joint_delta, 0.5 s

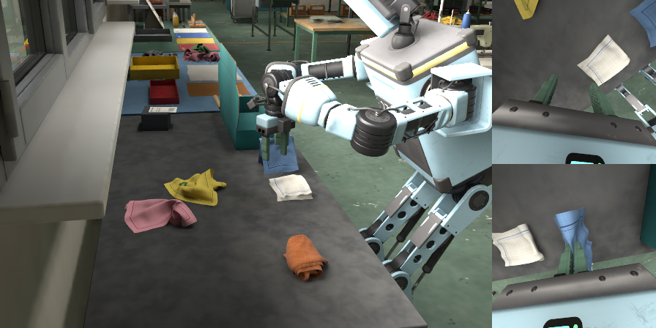R joints 104 25 -75 102 79 -102 74, 485 -85 107, 1 0 -100, 0 -100 0, 4. L joints 111 30 -74 89 84 -103 -2, 553 157 160, 0 0 -100, -87 -50 0, 60. Torso joints 397. Base. Camera 882 1480 710, -17 -90 -40, -98 17 2

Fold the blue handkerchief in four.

R562440471462553526537502 B500500500
